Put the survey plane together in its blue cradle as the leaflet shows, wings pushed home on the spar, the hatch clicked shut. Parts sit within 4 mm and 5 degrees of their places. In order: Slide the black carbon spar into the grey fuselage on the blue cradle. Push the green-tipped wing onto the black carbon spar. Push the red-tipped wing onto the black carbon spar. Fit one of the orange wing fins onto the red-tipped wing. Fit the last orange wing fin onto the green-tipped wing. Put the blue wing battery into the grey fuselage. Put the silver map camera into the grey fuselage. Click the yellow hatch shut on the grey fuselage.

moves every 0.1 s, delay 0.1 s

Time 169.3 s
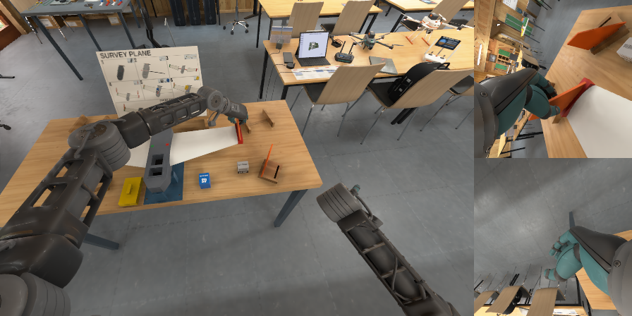C555 R602633313578521559483598487033t515523624i521571626m504571626r488571621e603606211 L506640404496590543400499494015t515468624i523438625m507439625r490458557e423581320 E531555

L500499500t500501500i500499500m500498500r500502506
L504495498i500502501m500501501r500501504
L507491496
L506482492r500500502
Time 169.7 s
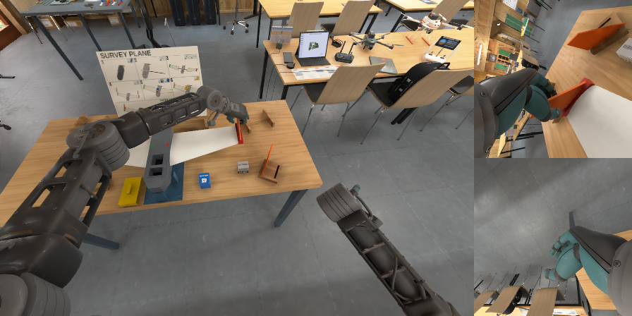C555 R602633313578521559483598487033t515523624i521571626m504571626r488571621e603606211 L507639403497590543400499494021t515471624i523435625m507435625r490460564e423581320 E531555

L503474489
L501468488
L501467489e489482500
L501472492e494486501
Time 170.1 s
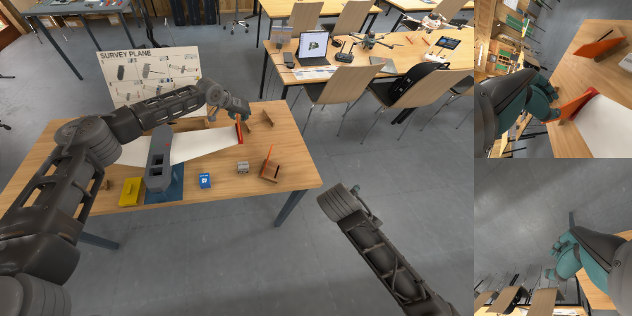C555 R602633313578521559483598487033t515523624i521571626m504571626r488571621e603606211 L508629399497590544400499494020t515471624i523436626m506436625r490460566e420577320 E531555

L501481495e496492500
L500492497e498496500
Le499497500
hold
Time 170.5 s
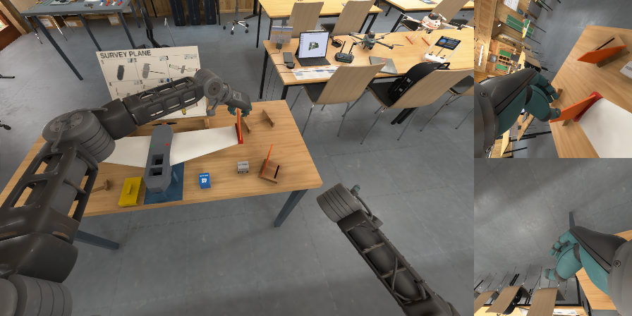C555 R602633313578521559483598487033t515523624i521571626m504571626r488571621e603606211 L508622397496590543400499494020t515471624i523436626m506436625r490460566e417573320 E531555

hold
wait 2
R497499496501501502500 L502503498497497500500t500502500i500498500m500498500
R493498492503503505500 L504505495495494501500
R488497485506506508500 L507508490492489501500
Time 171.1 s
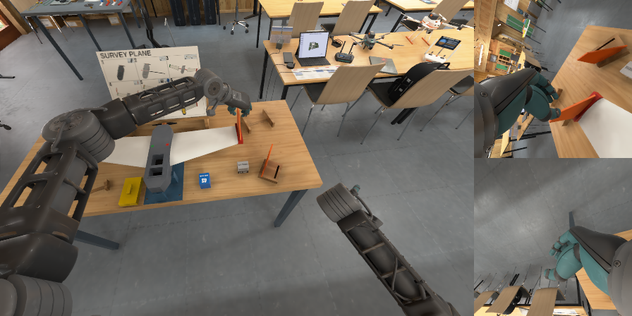C555 R602633313578521559482598488033t515523624i521571626m504571626r488571621e603606210 L508622397496591542400499493021t515471624i523435626m507435625r490460566e418573320 E531555

R484496480507508511500 L509508486490483500500
R482495479508509512500 L512507483490477499500
R483495481507508511500 L513505483491475500500
R489496486505506507500 L513503483491474500500
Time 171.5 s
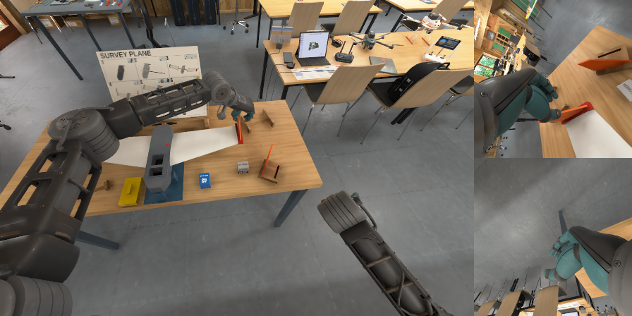C555 R596632305580527554468595499033t515523624i521571626m504571626r488571621e604609206 L512626391488595529404496472024t515473624i523434626m507434625r490460566e421572321 E531555

R493498491504504505500 L512502484490473500500
R492498491504504506500 L512503483490473500500
R488497487505505508500 L512504483491473500500
R486495484506506508500 L512504483491474499500
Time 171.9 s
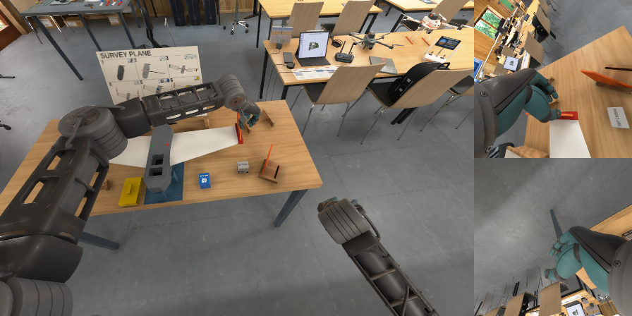C555 R592631300581531550460591508033t515523624i521571626m504571626r488571621e603611203 L516627384481598510420490440024t515473624i523434626m507434625r490460566e427571322 E531555

R487496484506506508500 L512503483491474499500e519495502
R491497488504505507500 L511503484491473499500
R493498491503504505500 L511503484492473500500
R491497489504505506500 L510504485493473499500
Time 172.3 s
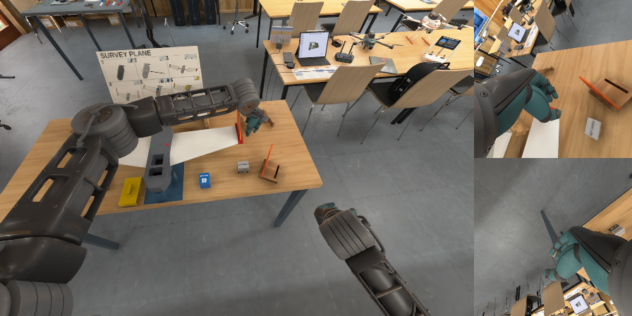C555 R586630294581536546451585518033t515523624i521571626m504571626r488571621e603614199 L521628376482598490447482417024t515473624i523434626m507434625r490460566e434570322 E531555

R486496484506506509500 L510504486495473499500
R483495480508508511500 L510504487497473498500
R483494479508508512500 L510504487500473498500
R486496482506507510500 L509504489502472498500
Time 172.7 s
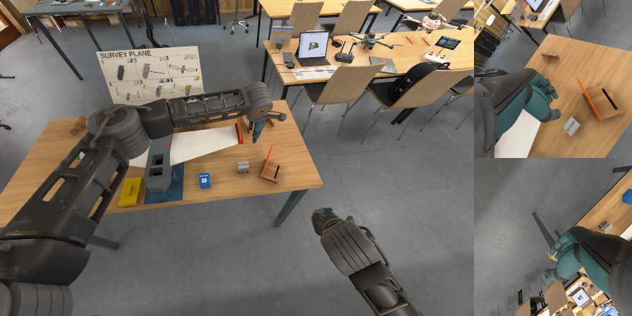C555 R581628288580542543444577529033t515523624i521571626m504571626r488571621e603617194 L525630370490597477481475405024t515473624i523434626m507434625r490460566e441571322 E531555

R490497488504505507500 L509505491504472498500e516501499
R495498494 L509505492506473498500e517500499
R499499499501501501500 L509505493507473498500e517500498
L509507492508474497500
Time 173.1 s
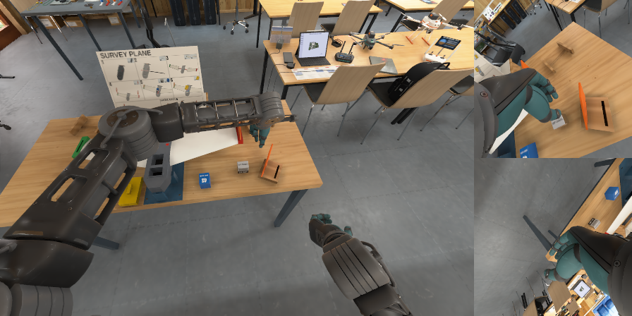C555 R577627283578547540439569538033t515523624i521571626m504571626r488571621e602619191 L529632366501598480518480404024t515473624i523434626m507434625r490460566e446572322 E531555

R500500500 L508509492509474496500
L507512492510474496500
L507514493511475495500
L506517494512476494500
